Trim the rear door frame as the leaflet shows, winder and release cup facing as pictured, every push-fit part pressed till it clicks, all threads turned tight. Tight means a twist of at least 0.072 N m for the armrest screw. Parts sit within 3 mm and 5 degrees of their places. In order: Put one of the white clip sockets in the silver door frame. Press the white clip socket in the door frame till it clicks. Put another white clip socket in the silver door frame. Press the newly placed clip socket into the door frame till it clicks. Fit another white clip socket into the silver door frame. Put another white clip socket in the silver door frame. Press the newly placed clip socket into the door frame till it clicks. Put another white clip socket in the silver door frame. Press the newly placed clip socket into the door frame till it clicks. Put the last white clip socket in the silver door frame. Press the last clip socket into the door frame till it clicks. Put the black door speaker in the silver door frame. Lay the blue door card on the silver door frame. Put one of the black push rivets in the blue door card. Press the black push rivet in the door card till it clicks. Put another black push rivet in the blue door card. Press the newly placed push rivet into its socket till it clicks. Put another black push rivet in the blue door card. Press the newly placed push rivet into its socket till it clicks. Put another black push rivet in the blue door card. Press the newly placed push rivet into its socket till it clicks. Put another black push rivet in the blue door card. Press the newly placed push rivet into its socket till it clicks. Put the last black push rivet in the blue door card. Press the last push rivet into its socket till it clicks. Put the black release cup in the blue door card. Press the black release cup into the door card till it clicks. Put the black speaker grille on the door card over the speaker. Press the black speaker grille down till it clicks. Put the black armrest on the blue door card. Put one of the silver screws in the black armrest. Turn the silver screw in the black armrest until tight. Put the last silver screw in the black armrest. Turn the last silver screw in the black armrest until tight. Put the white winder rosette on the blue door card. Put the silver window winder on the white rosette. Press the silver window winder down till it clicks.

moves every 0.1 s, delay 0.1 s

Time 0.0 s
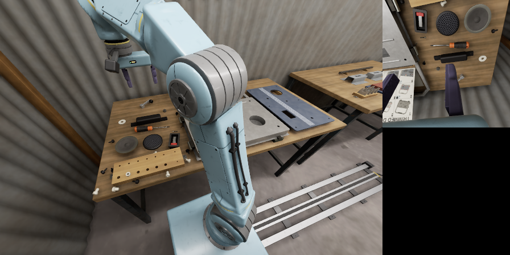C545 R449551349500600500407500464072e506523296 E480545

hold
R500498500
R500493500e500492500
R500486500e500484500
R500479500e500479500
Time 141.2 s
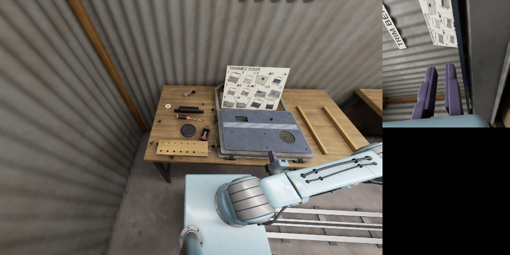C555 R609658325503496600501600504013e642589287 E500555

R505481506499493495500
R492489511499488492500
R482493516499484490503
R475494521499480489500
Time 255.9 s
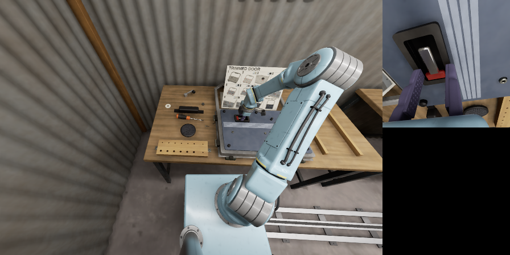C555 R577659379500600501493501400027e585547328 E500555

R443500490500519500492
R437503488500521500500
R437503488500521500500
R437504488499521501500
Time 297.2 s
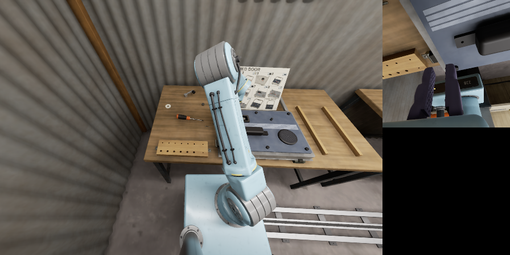C555 R553644367499596472600500497016e516546330 E500555

R477502514500458500500
R474505515500458500500
R473510516500459500500
R470518517500459500500
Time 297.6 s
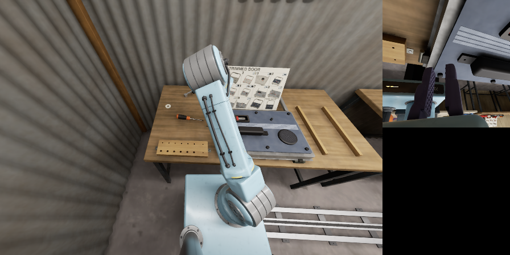C555 R541647374518596479577500564016e506547327 E500555

R467525519500459501500e478516501
R465530520500460501500e472523503
R467533518500464500500e470527503
R474533514500473500500e474527505
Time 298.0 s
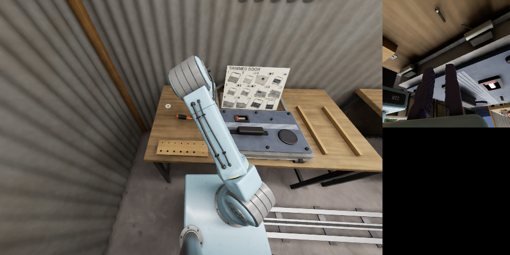C555 R526659381526596492528500596016e495556328 E500555

R483531509500482500500
R492523505501491500500
R498517501
R500509500
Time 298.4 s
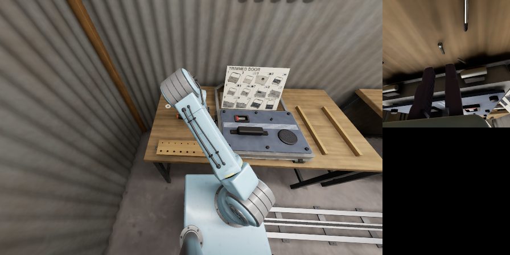C555 R521670384528596497511500599016e490564330 E500555

hold
hold
hold
R501506499
R503512499500500501500
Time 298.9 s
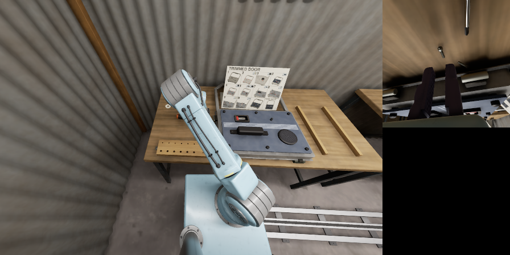C555 R521671384527596497511500599016e490565331 E500555

R504519498
R503523498500499501500
R501521499
R502515500
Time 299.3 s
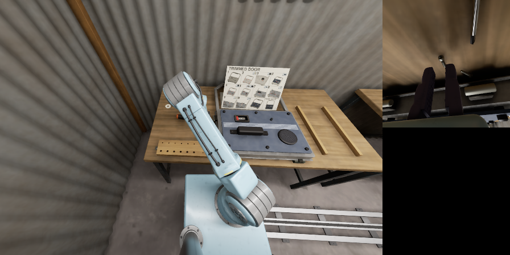C555 R523680383526596497511500599016e491570335 E500555

R500509500
R500506500
R500503500
hold
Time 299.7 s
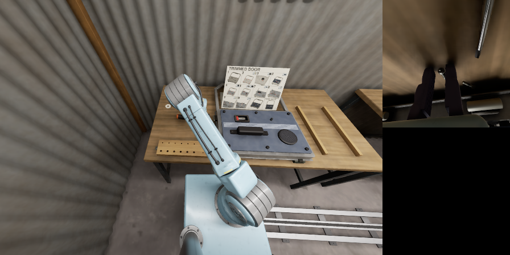C555 R523683383526596497510500599016e491572336 E500555

R500502500500500500484
hold
hold
hold
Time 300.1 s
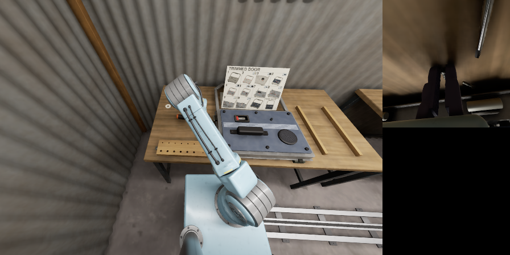C555 R523683383526597497511500599008e491572336 E500555

hold
hold
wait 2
R500493500
R501482499
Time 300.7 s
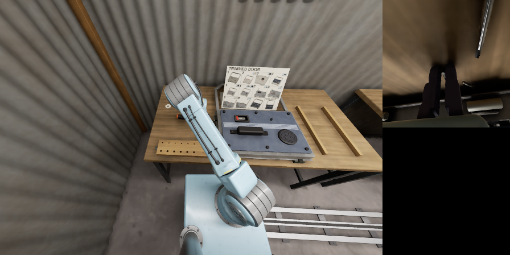C555 R523683383526597497510500599008e491572336 E500555

R506467498500501502500
R512456495500502504500
R522450491501504507500
R530447488502505510500
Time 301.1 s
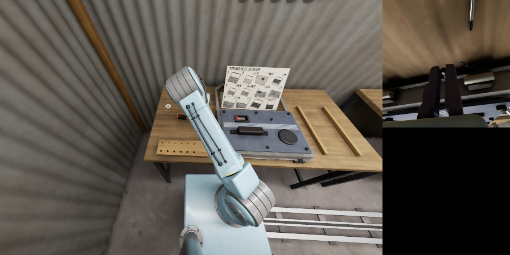C555 R527667382522598497512500599008e499555330 E500555

R536448486502506512500
R537452485502507513500
R541460483503508516500
R545470481505509519500
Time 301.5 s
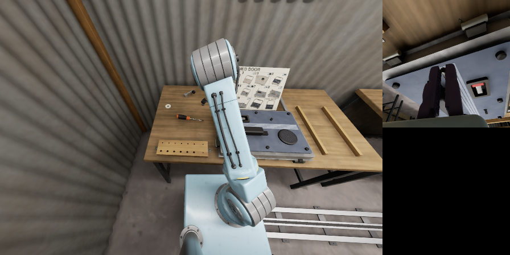C555 R543645376503600499522500598008e523536322 E500555

R548483480507510521500e553483489
R551491480508512523500e544495499
R554496480510513525500e543504509
R556497480512513525500e544511517
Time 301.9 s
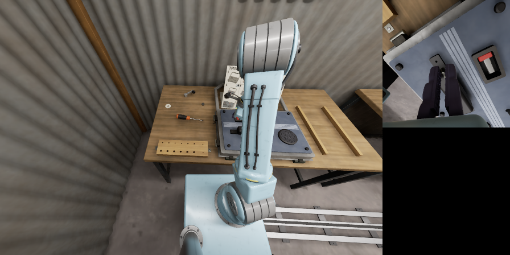C555 R561638369475596509536500593008e539531320 E500555

R555498480513512523500e547518521
R554498481514512522500e551524522
R554500481514512522500e557530521
R556502480515512521500e564536517
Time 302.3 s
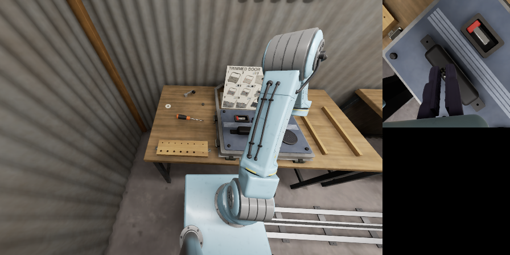C555 R589637360445575536555500584008e566541331 E500555

R555506481514511518500e566538510
R550510481512509515500e566533496
R544513484511508513500e564528485
R539517487510507510500
